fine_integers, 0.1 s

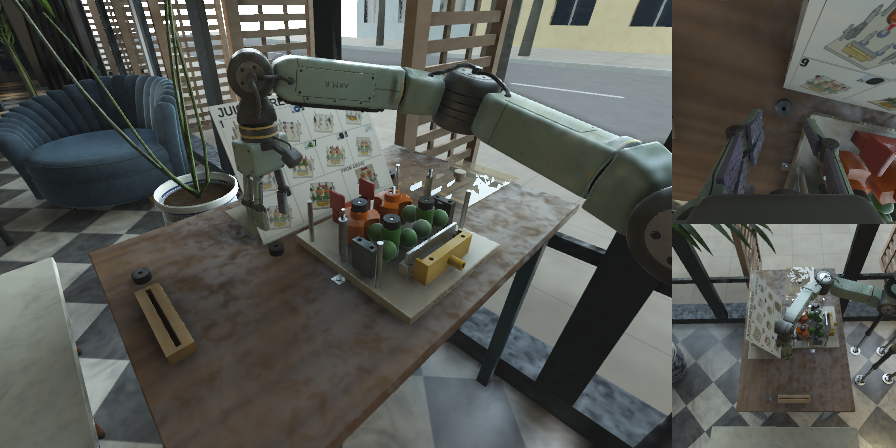R 770 215 98, -1 0 -100, 21 -98 0, 53. Base. Camera 272 478 422, 64 -55 -54, -66 -75 -1
76987,21491,9755,31223,3392,-116,5299,0,0,0

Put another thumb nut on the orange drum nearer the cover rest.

76987,21491,7055,31236,3332,-70,5298,1,2,1
